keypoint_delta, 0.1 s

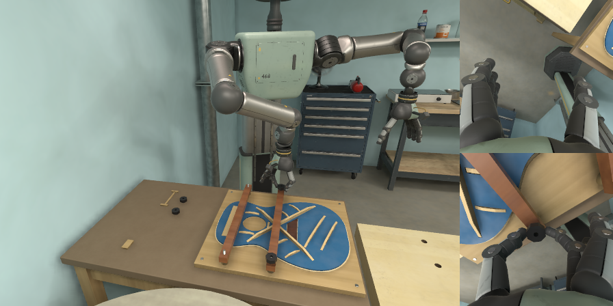R 199 593 979, -1 100 0, -72 0 70, 28, tips 0 -24 145, 23 86 140, 0 21 147, -23 89 140. L 645 394 983, 0 100 1, -98 1 -17, 126, tips 0 76 145, 23 -74 147, 0 -74 147, -23 -74 147. Base. Camera 670, -1 41 91, 100 3 0

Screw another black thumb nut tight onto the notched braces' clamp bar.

R500501500475499502522499496t500503499i500502499m500496499r500506496 L500500500 B500500500
